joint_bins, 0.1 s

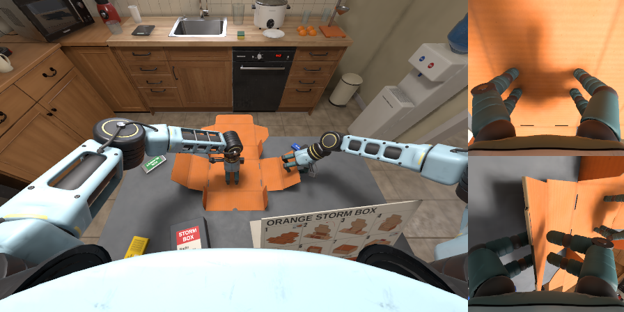R joints 77 60 -113 92 114 -44 -76, 442 -233 55, 0 47 -88, -1 88 47, 11, tips 19 -19 109, 19 8 109, -19 9 109, -19 -17 110. L joints 75 9 -113 75 -99 62 72, 443 7 16, 0 0 -100, 100 1 0, 81, tips 18 49 131, 19 -49 131, -19 -49 131, -19 49 131. Torso joints 836. Base. Head 0 57. Camera 118 -1 663, 54 0 -84, 0 -100 0

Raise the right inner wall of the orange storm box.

136 127 125 136 116 125 146 20 128 128 128 128 130 128 128 130 128 128 129 128 128 128 128 128 128 128 128 152 128 128 128 128 128 128 128 128 128 128 128 128 128 128 128 128 128 128
